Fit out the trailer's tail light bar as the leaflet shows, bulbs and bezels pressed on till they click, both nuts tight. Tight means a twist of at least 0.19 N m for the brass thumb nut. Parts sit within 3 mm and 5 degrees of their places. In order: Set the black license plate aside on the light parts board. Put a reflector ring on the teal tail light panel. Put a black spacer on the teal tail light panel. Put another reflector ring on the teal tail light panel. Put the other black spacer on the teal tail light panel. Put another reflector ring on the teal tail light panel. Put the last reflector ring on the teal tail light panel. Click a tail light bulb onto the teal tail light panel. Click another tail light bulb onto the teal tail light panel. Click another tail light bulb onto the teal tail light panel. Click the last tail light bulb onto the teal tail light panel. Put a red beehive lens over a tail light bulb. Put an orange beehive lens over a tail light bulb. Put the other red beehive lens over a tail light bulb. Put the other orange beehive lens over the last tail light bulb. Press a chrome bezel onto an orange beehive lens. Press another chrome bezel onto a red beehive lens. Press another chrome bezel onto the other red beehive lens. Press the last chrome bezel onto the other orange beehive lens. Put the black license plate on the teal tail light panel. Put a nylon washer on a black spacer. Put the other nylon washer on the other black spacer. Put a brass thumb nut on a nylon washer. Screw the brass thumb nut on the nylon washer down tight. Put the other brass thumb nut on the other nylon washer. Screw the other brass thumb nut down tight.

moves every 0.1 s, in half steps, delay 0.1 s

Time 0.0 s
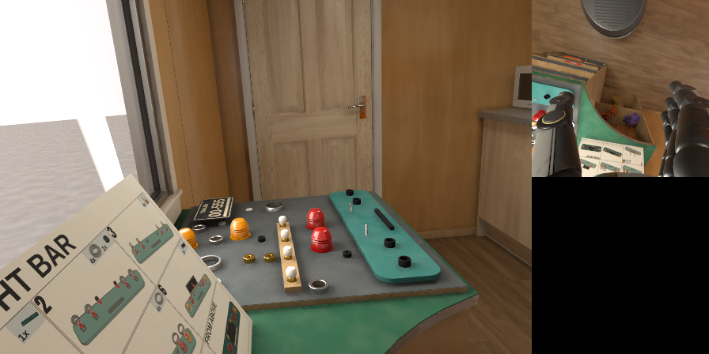C515 R609524349501600501521500402152t500408676i530590678m500590678r470590678e691381383

hold
B500500498
B500500492
B500500483
B500500474
R499500501 B500500466
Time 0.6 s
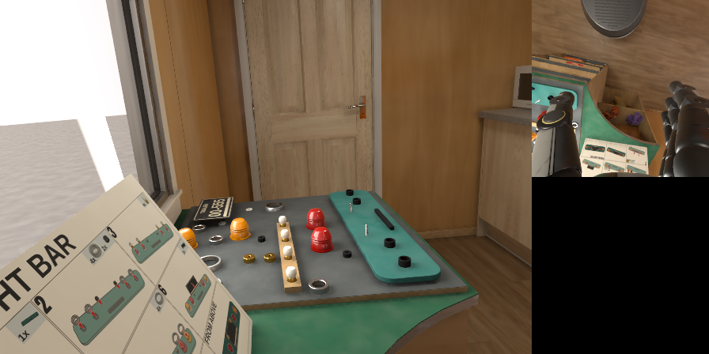C515 R607524355501600501516501401152t500408676i530590678m500590678r470590678e691381385

R500500503 B500500459
B500500452
B500500445
R499500501 B500500438
B500500433
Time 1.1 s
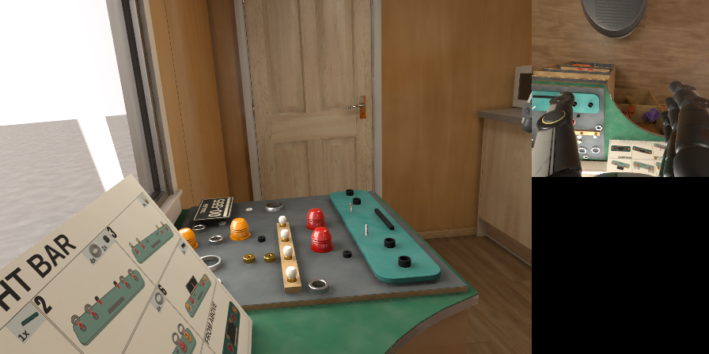C515 R602524375501600501500501400152t500408676i530590678m500590678r470590678e689381390

B500500429
B500500425
B500500422
B500500421
B500500420
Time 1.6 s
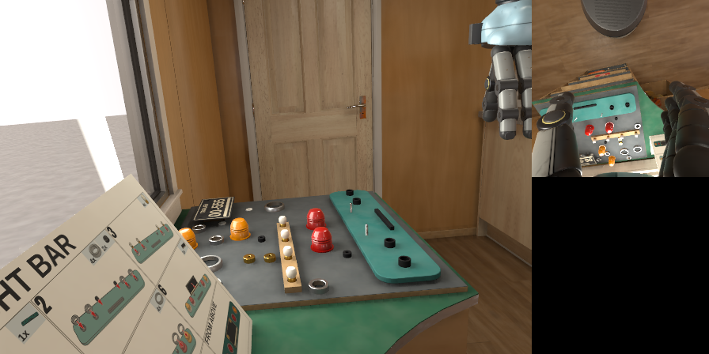C515 R600524411501600500473500404152t500408676i530590678m500590678r470590678e689381401

R501498501 B500500420
B500500421
B500500423
B500500425
B500500429
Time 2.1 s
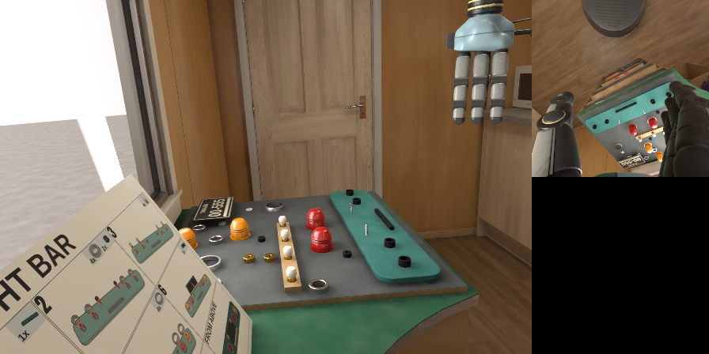C515 R611524451501600500445500417152t500408676i530590678m500590678r470590678e693381415

B500500434
B500500440
R499500499 B500500445
B500500452
B500500459
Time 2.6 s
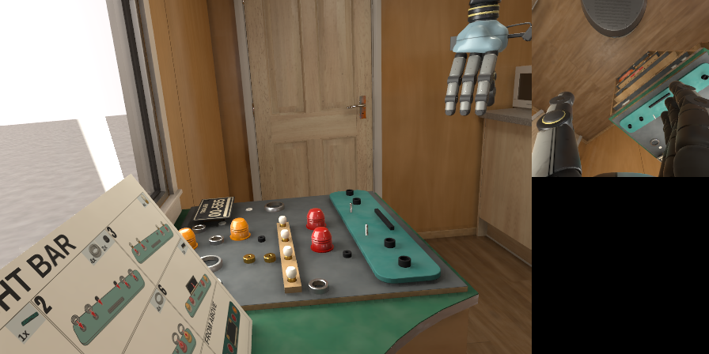C515 R624524473501600500429500429152t500408676i530590678m500590678r470590678e697381421

B500500468
R500500497 B500500476
B500500484
R499500499
B503500503
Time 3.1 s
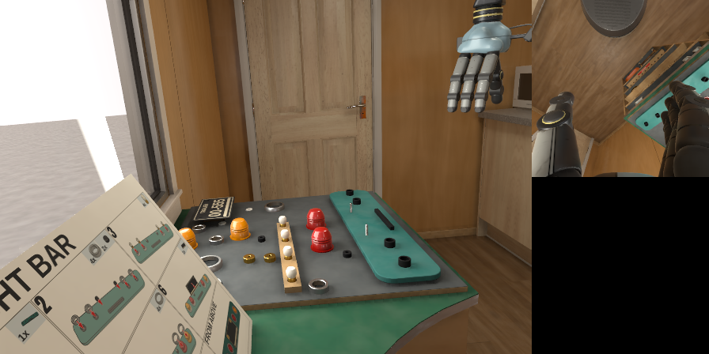C515 R632524483501600500423500436152t500408676i530590678m500590678r470590678e700381425

B509500514
B516500526
R497502500 B523501539
B530501550
R497500497 B536502557
